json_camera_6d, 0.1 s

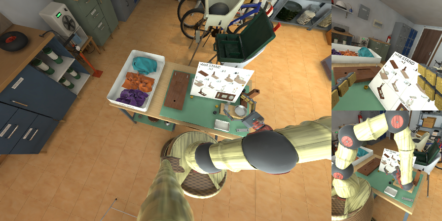R 442 -53 729, -57 -74 36, 75 -64 -13, 132. Base. Camera 1753, 0 -36 -93
{"arm": {"position": [0.442, -0.053, 0.729], "rotation": [-0.330, -0.199, -0.923, 0.754, -0.644, -0.130], "gripper": 0.132}, "base": [0.000, 0.000, 0.000]}

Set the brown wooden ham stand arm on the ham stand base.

{"arm": {"position": [0.451, -0.059, 0.728], "rotation": [-0.376, -0.233, -0.897, 0.736, -0.663, -0.136], "gripper": 0.092}, "base": [0.000, 0.000, 0.000]}
